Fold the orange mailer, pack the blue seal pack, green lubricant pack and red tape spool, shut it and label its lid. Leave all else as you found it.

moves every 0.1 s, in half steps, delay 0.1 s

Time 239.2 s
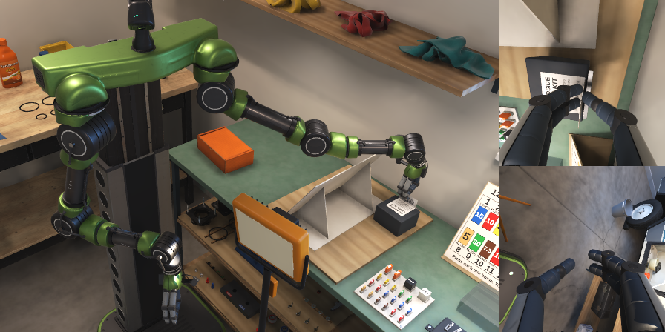C536 R456839501504577437481438424019t500481645i512518647m488518646e370788555 L661803619490599493580512559000t500509645i512494647m488492647e566740614

Lt500490496i500504497m500508497
hold
hold
hold
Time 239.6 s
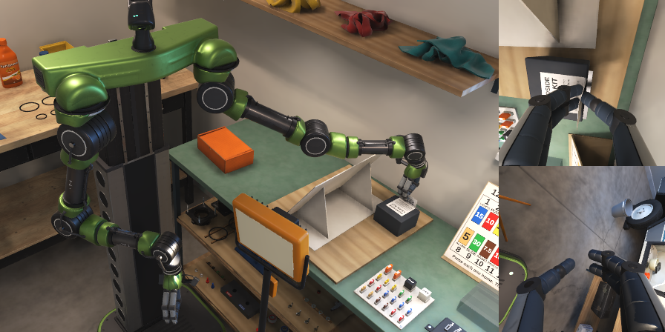C536 R456839501504577437481438424019t500481645i512518647m488518646e370788555 L661803619490599493580512559000t500506645i512494645m488492647e566740614

Lt500493497
hold
L494496500
hold
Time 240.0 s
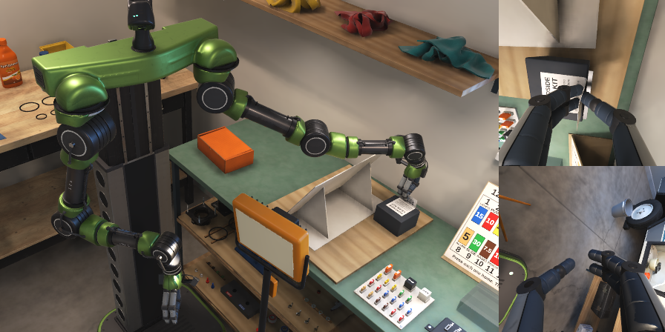C536 R456839501504577437481438424019t500481645i512518647m488518646e370788555 L661803619490599493580512559000t500506645i512494645m488492647e566740614

hold
hold
R500494500501502497500i500499500
R512462498503510489500t500501500i500498500m500499500 L493492498
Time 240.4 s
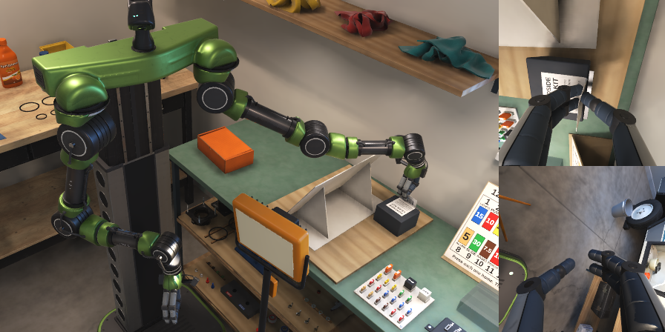C536 R456839501504577437481438424019t500481645i512518647m488518646e370788555 L661803619490599493580512559000t500506645i512494645m488492647e565741614

R525424494506518479500t500509497i500493497m500494498 L487486494
R535394493508526472500t500501500i500498500m500499500 L480472490
R539386491509528470500t500508497i500493498m500494498 L477458487
R534400493508526472500t500499501i500500501m500500501 L477438487
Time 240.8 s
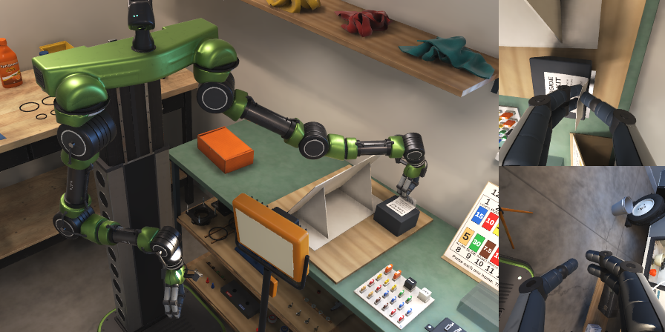C536 R460828500506579439467444424011t500486644i512514646m488515646e373789555 L659801618490599493580512559000t500506645i512494645m488493647e563745613

R525422494508520479500t500504499i500497499m500497499 L479418486
R516450497504514486500t500510496i500492497m500492497 L474402483t500497499i500505498m500504498
Rt500500501i500499500m500499500 L465396476498498501500i500506498m500505498
Rt500494503i500504502m500503502 L450406451483492493500
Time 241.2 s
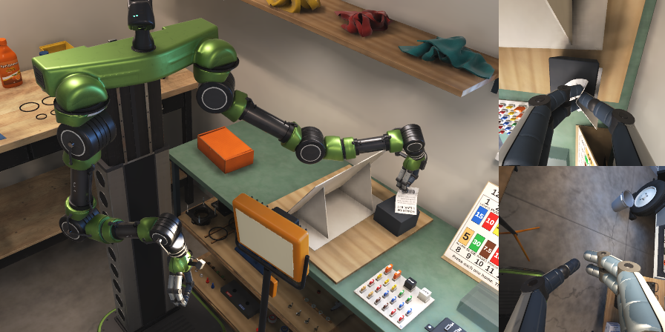C536 R465816499508580441452451427000t500493642i512508644m488510644e377791553 L656788615491599493580512559000t500503644i512494645m488495646e562747612

L436420426468484487500t500496498i500505498
L425432406456480481500
L422436397449478479500
Ri500501500 L421438393446476477500
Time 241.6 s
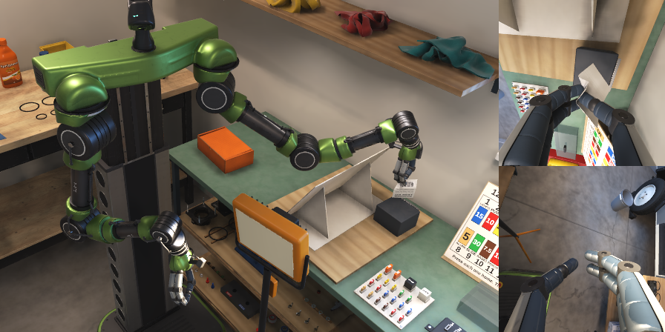C536 R465815499508580441452451427011t500485645i512513646m488514646e377791553 L647775603500597476576516564000t500504644i512494646m488496646e555758610

L419440394446476477500
L419440394446476477500
L419440394446476477500
L421440393446476477500
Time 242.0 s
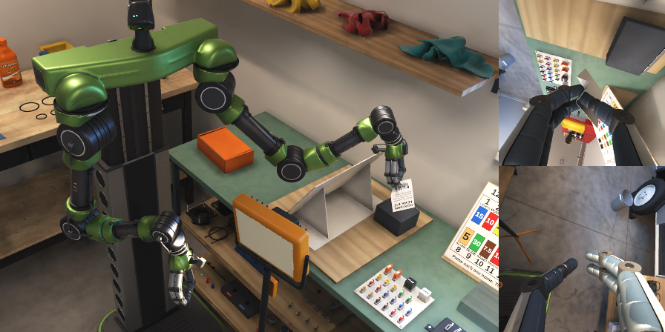C536 R465815499508580441452451427011t500485646i512514646m488514646e377791553 L635765585518585451569525568000t500504644i512494646m488496646e544768608

L421440391446476477500
L422442391446476476500
L421442393446476476500
L421442393446476476500
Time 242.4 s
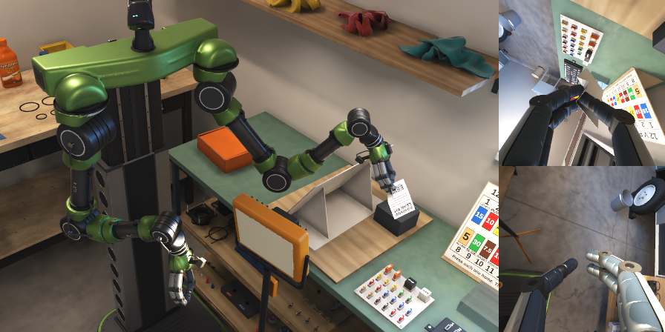C536 R465815499508580441452451427011t500485646i512514646m488514646e377791553 L623755567537564433564535568000t500504644i512494646m488496646e532777604

L421442393446476476500
L421442391446476476500
L424444394448478477500
L432450408456480481500
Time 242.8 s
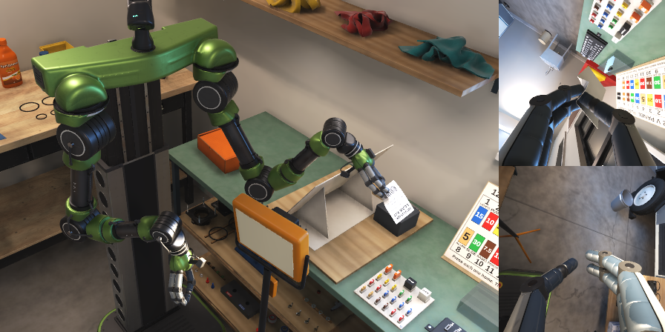C536 R465815499508580441452451427011t500485646i512514646m488514646e377791553 L611746549554536424560547565000t500504644i512494646m488496646e518784600

L447460429463484485500
L467474456
L483486480487496494500
hold
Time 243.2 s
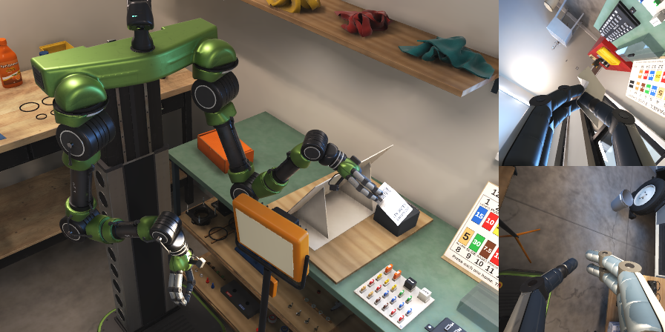C536 R465815499509580441452452427011t500485646i512514646m488514646e377791553 L604739538563517424559554561000t500504644i512494646m488496646e511786598

hold
hold
hold
hold
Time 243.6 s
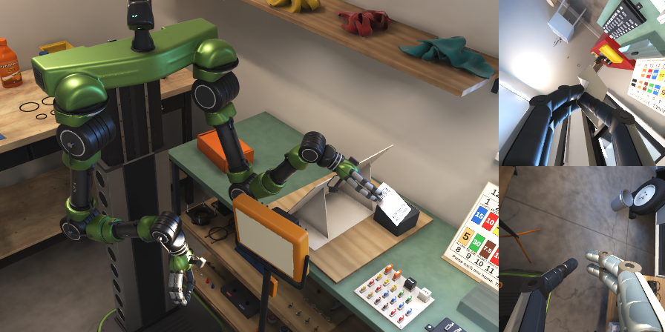C536 R465815499509580441452451427011t500485646i512514646m488514646e377791553 L604739538563516424559554560000t500504644i512494646m488496646e510787598

hold
L500500500
L501502502t500496499i500506497
hold
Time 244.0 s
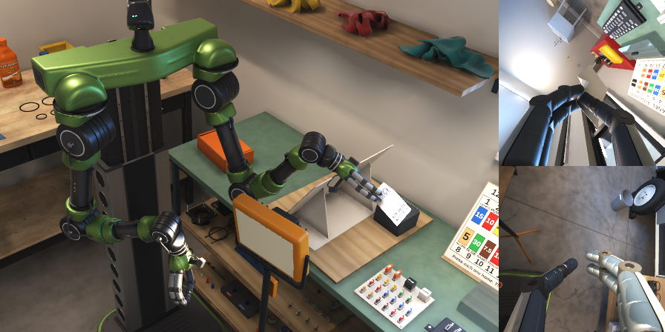C536 R465815499509580441452451427011t500485646i512514646m488514646e377791553 L604739538563516424559554560000t500504644i512495645m488496646e510787598

hold
L498498501
hold
hold
B497497500
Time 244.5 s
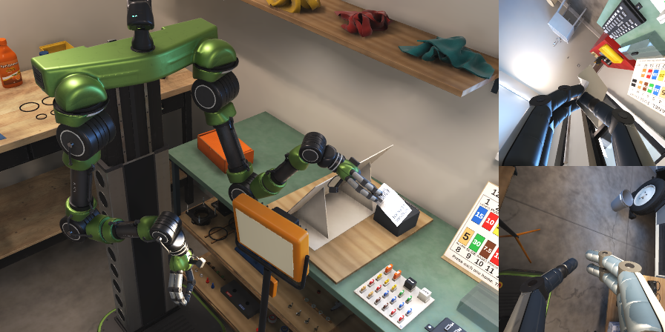C536 R465815499509580441452451427011t500485646i512514646m488514646e377791553 L604739538563516424559554560000t500504644i512495645m488495646e510787598

B489490500
B478480500
B467470500
B459464500
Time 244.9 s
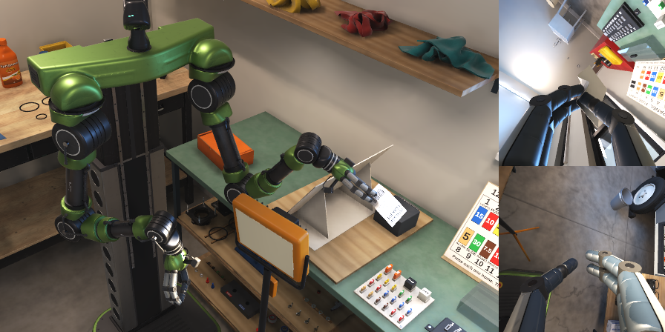C536 R455815500508580441452451427011t500485646i512514646m488514646e366790555 L595740539563516424559554560000t500504644i512495645m488496646e500787599

B456461500
B457462500
L506504500 B463466500
R508502498 B472474500
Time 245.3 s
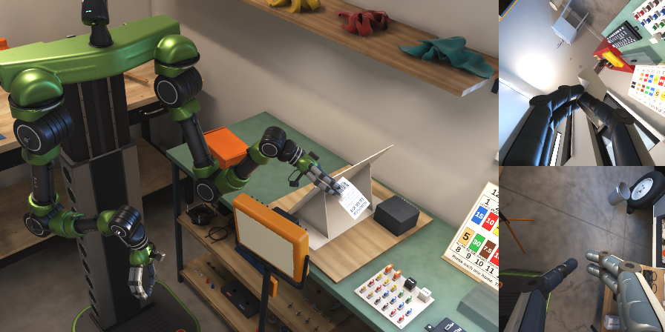C536 R430815504509580441451452427011t500485646i512514646m488514646e344791558 L568738543563515424559554560000t500504644i512495645m488495646e476787603

B483484500
hold
B500500504
B501501510
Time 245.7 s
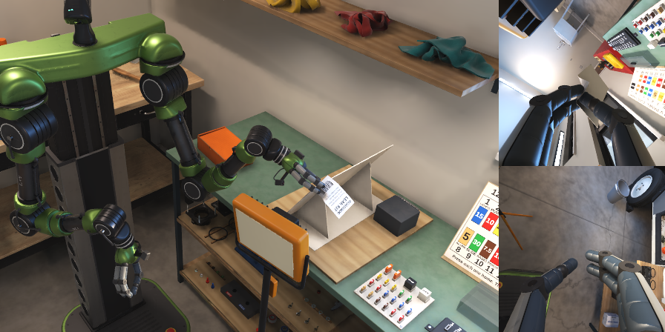C536 R425815505509580441452452427011t500485646i512514646m488514646e338791559 L564739544563516424559554560000t500504644i512495645m488495646e471787604

B500500518
B500500524
B500499530
B499499536
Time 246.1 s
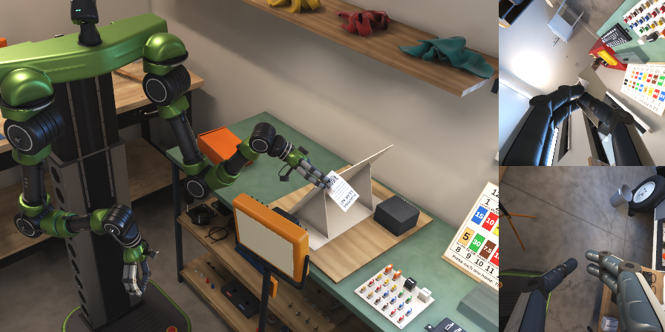C536 R431815508513580442457451424011t500485646i512514646m488514646e341791556 L568739556568516428555554564000t500504644i512495645m488495646e470787609

B499499542
B500500547
B500500553
B500500558
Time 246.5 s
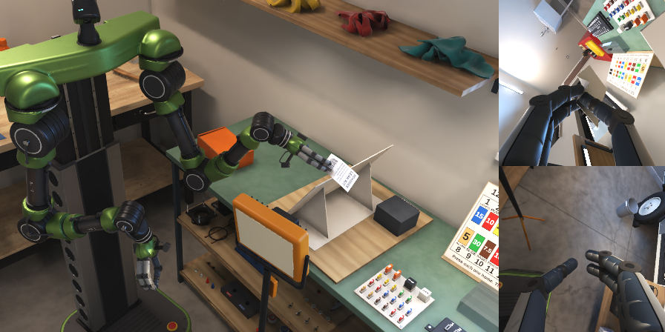C536 R443815514520580444467452419011t500485646i512514646m488514646e347791550 L572739580577516438546554571000t500504644i512495645m488495646e468787620

B500499563
B500499567
B500499572
B500499576
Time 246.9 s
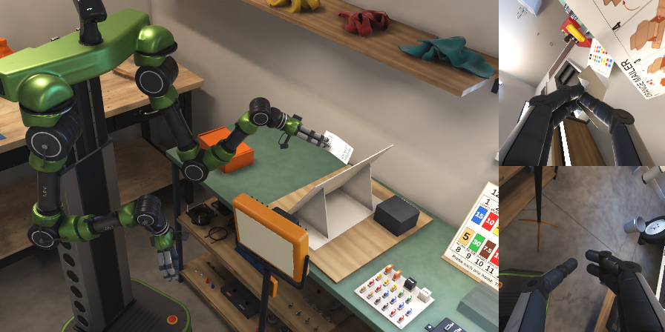C536 R458815527531580449483452414011t500485646i512514646m488514646e357791543 L572739616587516454532554578000t500504644i512495645m488495646e463787635

B500499579
B500500581
B500500584
B499499586
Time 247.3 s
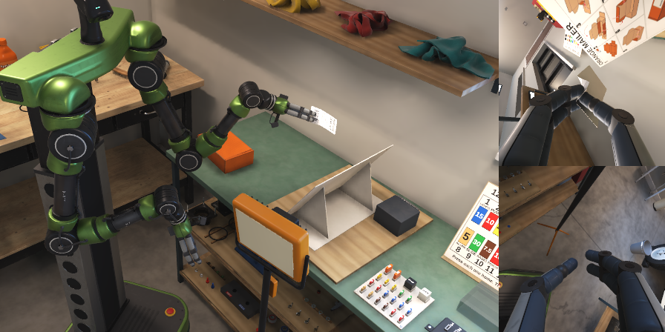C536 R474815545542580457504452413011t500485646i512514646m488514646e371791538 L563739659596516476512554583000t500504644i512495645m488495646e452787652

B499499588
B500499588
B500499589
B500499589
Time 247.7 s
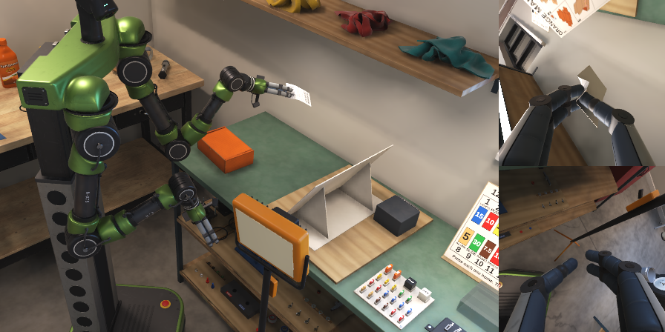C536 R484815569551580469526451416011t500485646i512514646m488514646e387791535 L542739701599516501491554584000t500504644i512495645m488495646e437787667

B500499589
B500499588
B499499587
B499499585
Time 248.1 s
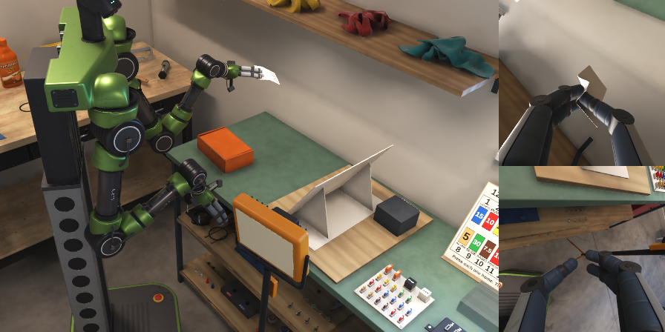C536 R489815595557580483546451426011t500485646i512514646m488514646e403791538 L512739737595516526470554579000t500504644i512495645m488495646e418787677

B500499583
B500499580
B500499577
B500499573
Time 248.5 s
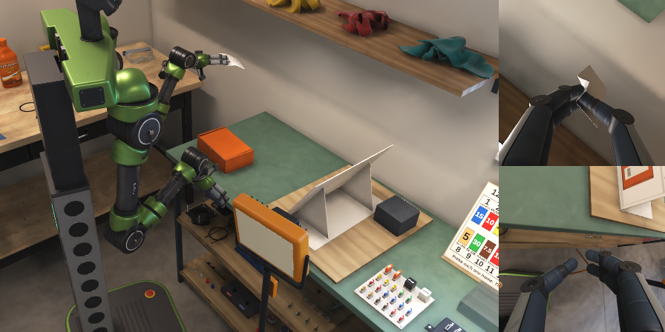C536 R487815618560580497562451439011t500485646i512514646m488514646e417791543 L476739763587516547452554570000t500504644i512495645m488495646e399787682

B500500569
B500500565
B500499560
B500499555
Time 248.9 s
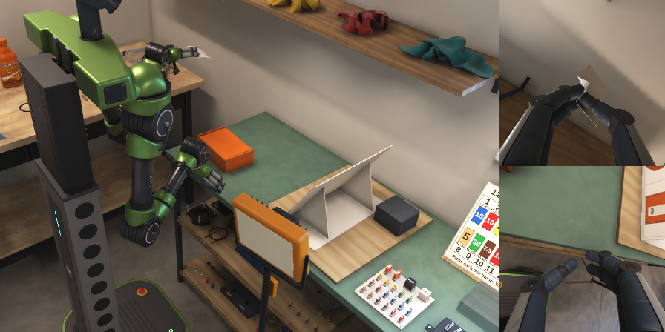C536 R482815637559580508573451452011t500485646i512514646m488514646e427791550 L443739777576516563440554559000t500504644i512495645m488495646e383787683

B500500550
B500500545
B500499539
B500499532
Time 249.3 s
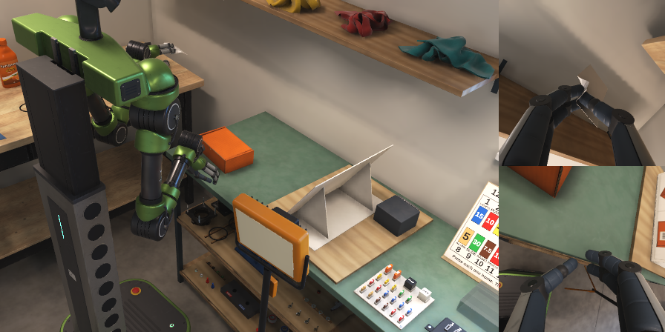C536 R476815650557580516579451462011t500485646i512514646m488514646e434791556 L419739783567516572433554551000t500504644i512495645m488495646e372787682

B500500526
B500500520
B500500514
B500500507
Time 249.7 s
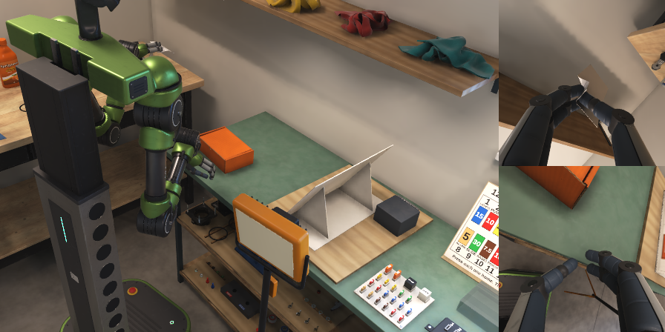C536 R473815655556580520581451467011t500485646i512514646m488514646e436791559 L408739784563516576430554546000t500504644i512495645m488495646e367787681

hold
hold
R507496502501502502500 L506502492
R538486521502508514500 L531520465496502499500
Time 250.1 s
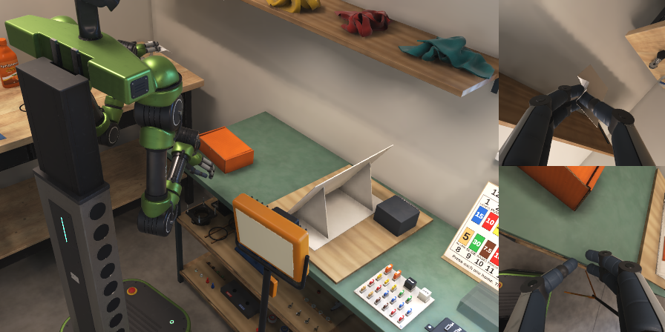C536 R473815655556580520581452467011t500485646i512514646m488514646e436791559 L407739784562516577429554546000t500504644i512495645m488495646e366787681

R577472542505516530500 L563540433494506500500
R609464557507526542500 L588556408489508499500
R626460564509532548500 L599562398487512498500
R627460568509538548500 L601564396484514497500
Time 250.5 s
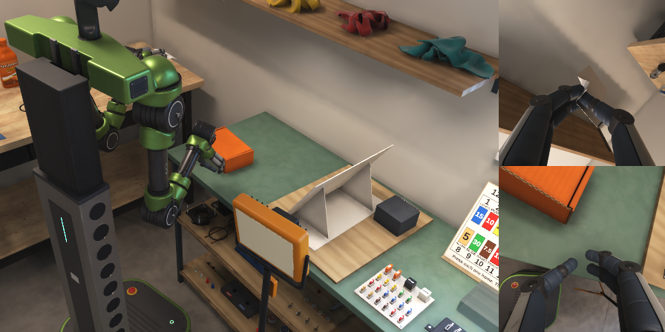C536 R486811664542589517584469455011t500485646i512514646m488514646e440793578 L419747772565519574431557546000t500504644i512495645m488495646e367789671

R623460574509542548500 L600564394484516497500
R608460587507546546500 L598564393482518495500
R593458600502548544500 L598564393482520495500
R571454616496546539500 L598562395482520495500
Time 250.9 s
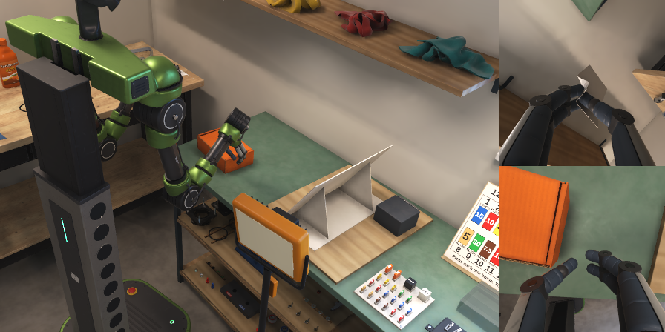C536 R505805677520597512575493435011t500485646i512514646m488514646e458789600 L436758755572524565437562546000t500504644i512495645m488495646e366791662

R550452622492542532500 L599564396482520495500
R528458613491534524500 L599566398482520495500
R511466591492526515500 L599566398484520497500t500496498m500504499
R501478556496516508500 L599566398484518497500
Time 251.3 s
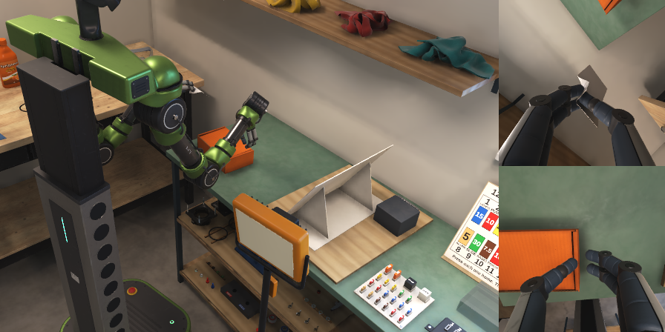C536 R511798696506600504561500421011t500485646i512514646m488514646e471780617 L453769739579528555443568546000t500504644i512495645m488495646e365792656

R498488526499508503500 L599566396487516498500
L601568398487516498500
L601568398487514500500
L602570400489514499500
